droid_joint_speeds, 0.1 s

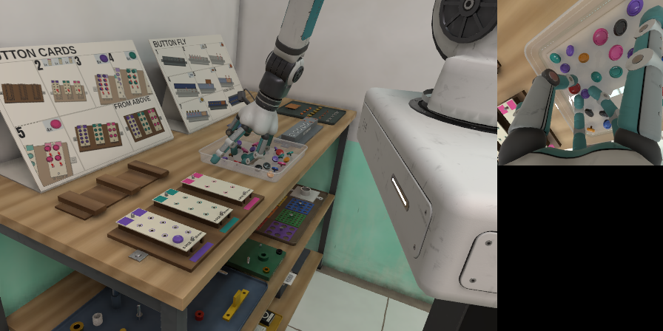R joints 63 48 107 52 19 81, 371 -460 29, 33 -7 -94, -92 21 -34, 27, tips 0 -20 146, 108 -35 133, 14 16 147, -15 17 146, -103 -34 137. Torso joints 780. Base. Camera 264 410 393, 9 -91 -41, -99 -13 8

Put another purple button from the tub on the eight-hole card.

[0.00, -0.15, 0.05, -0.22, 0.07, 0.24, 0.85, 0.000, 0.000, 0.000, 0.000, 0.000, 0.000, 0.000, 0.000, 0.000, 0.000, 0.000, 0.000, 0.000, 0.000, 0.000, -0.001, 0.000, 0.000, 0.00]
